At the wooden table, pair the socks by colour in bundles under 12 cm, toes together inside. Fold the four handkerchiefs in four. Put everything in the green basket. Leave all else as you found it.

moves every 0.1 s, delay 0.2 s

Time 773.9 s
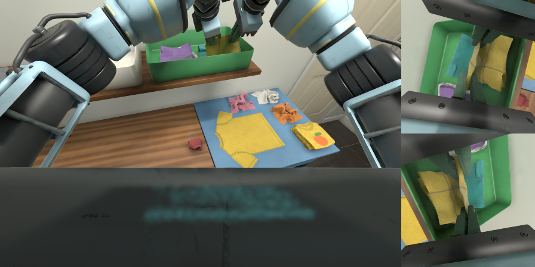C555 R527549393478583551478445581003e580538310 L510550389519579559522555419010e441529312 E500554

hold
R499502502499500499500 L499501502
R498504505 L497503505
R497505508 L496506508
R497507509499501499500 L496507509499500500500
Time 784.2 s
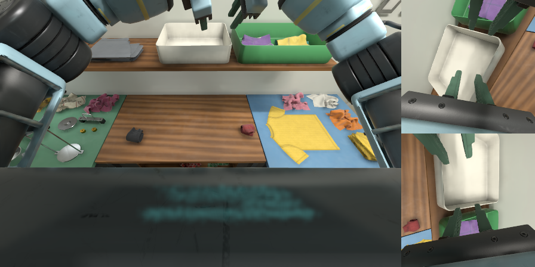C555 R525535395472576559481435574029e581533310 L502535388513573567520564426029e434521311 E500554

R501498498497505505500 L500499499498497495500
R502499497495508508500 L500499498497495492500
R502501497494510510503 L500500497497494490503
R503501496494511512500 L499501497496493489500
R503500496493512512504 L498501497496493489500
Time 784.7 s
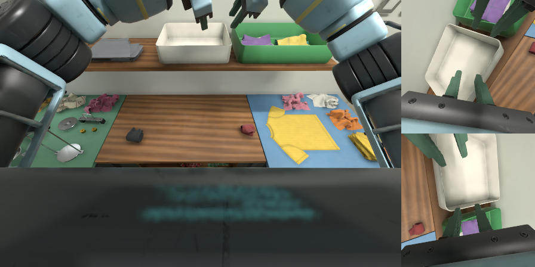C555 R526535394470576557494438578029e581534310 L501535388516574565530559425030e433522311 E500554

R505501496493512512500 L497500497496493489500
R504501495494512512500 L497500497496493489503
R505501495494512511500 L496501496496492489500
R505500495494511511503 L495502496496493490500
R505500495494511511500 L494501496496493491500
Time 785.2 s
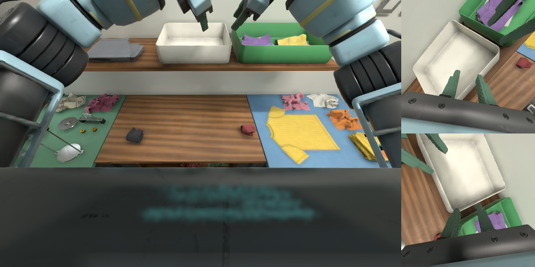C555 R528536391465576555525451583034e584538309 L500535386523575562552545427035e429526311 E500554

R505501495494511510500 L494501495496493491504
R505501494494511509500 L493501494496493491500
R506501494495511509504 L492502495496493492500
R506501494495511509500 L491501495496493492500
R507502494495511508500 L492501494496494492503
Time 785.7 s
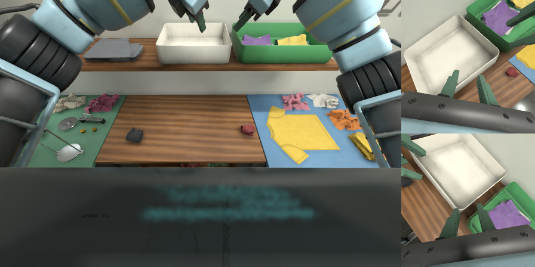C555 R530536388463575555551467580041e588541308 L497536383527575560568529433039e423529311 E500554

R507501494495511508500 L491502494496493493500
R507502494495511507503 L490502494497493494500
R507502493496510506500 L489501494497494495500
R507502493496510506500 L489502494497494495504e487501497
R507502493496510505500 L489503494497494495500
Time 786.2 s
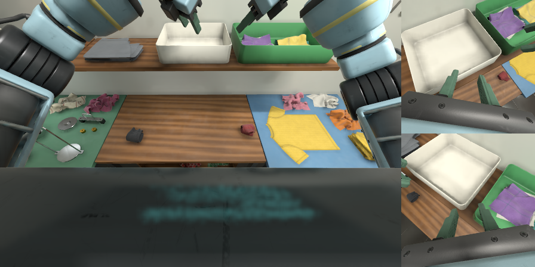C555 R534537385463574556570483569044e592545307 L491536380530575559579515441042e417532310 E500554

R508502493496509504503 L488502493496494496500
R508502493496509504500 L487503493496494497500
R508502493496509503500 L488503493497494497503
R508503493496509502500e507499497 L487503493497494497500
R509503492496509502504 L486502493497495498500
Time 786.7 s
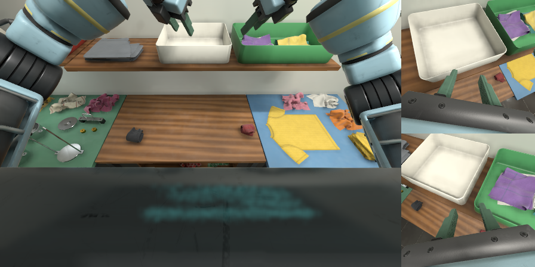C555 R539538381467576557583495556047e595547305 L485538377529577557586505450049e410533309 E500554

R509503492496509501500 L486502493497495499500
R509504492496509500505 L485504493497495500509
R510507491496508500500 L483507492497495500500
R511510490496508500505 L480511491497494500506
R511515488496509499500 L476515490497494501500
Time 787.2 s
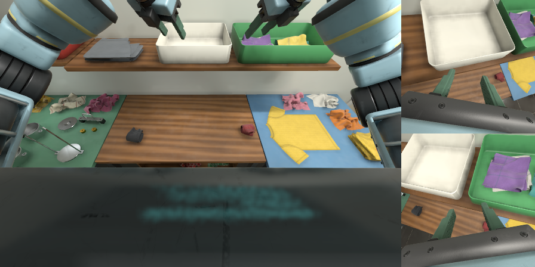C555 R543540376475579556591500541056e599547304 L477540373525579556591500459058e404535307 E500554

R511519487496509499504 L473519488497495501506
R512523487497509499500 L470523487496495501500
R512526486497509499505 L469526487497495501506
R513529486497509499500 L467529487497495501500
R513530487497508499505 L467530488497495501507e472512481
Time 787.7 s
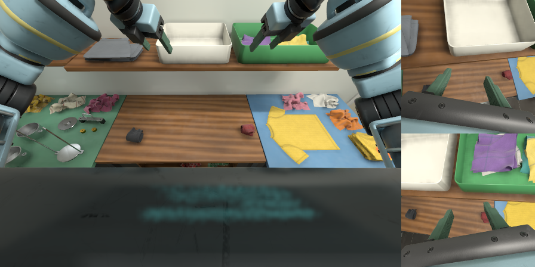C555 R550550369486583554597501524069e604553300 L462550366518582554595499469075e392542301 E500554

R513531488497508499500 L466531488497495501500
R512532490497507499505 L467532489497496501506
R510531493498506499500 L469531490497497501500
R510531495498505500503 L470531491497497501504
R509530497498504500500 L471530493497497501500
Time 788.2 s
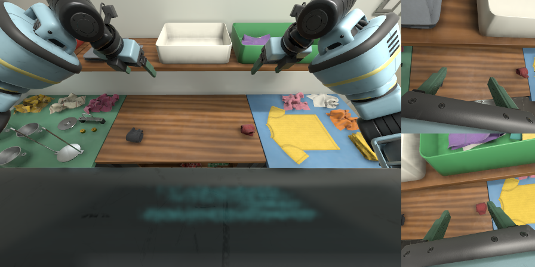C555 R557567363495586551600500510079e610562293 L444567360513585551597499477089e377549289 E500554

R509529499498503500504 L473529495497498501503
R509529499497502500500e507508490 L473529495497499501500
R509530499497502500503 L473530495497499501504
R509530500497502500500 L473530495497499501500
R508532500497501500503 L474531495497499501503
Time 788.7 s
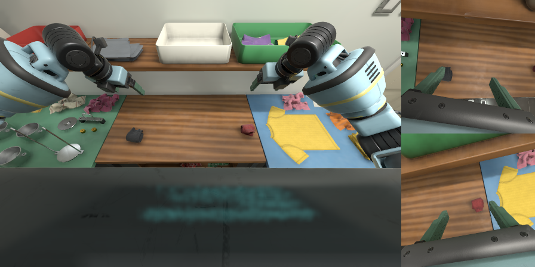C555 R562583362498588548600500503090e614568288 L428583356509588546598500481100e368554278 E500554

R508532500497501500500 L474531495497499501500
R508532499496501500503 L476532496497499501503
R507532500496501499500 L478533496497499500500
R505533500497500499504 L479533497497500500504
R504534500497500500500 L482533497497500501500
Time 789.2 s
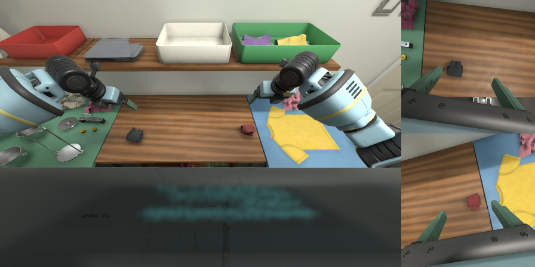C555 R566601362499591542600500501095e615574284 L415601354507591541598500483106e363558269 E500554

R503535500497500500500 L484535498497500501500e498503495
R502535501498500500500 L488535499498500500500e500505498
R501536502498500500504 L490535500498499500500
R500536503 L492537500498500501500
R500536504499500500500 L493537501498500501500
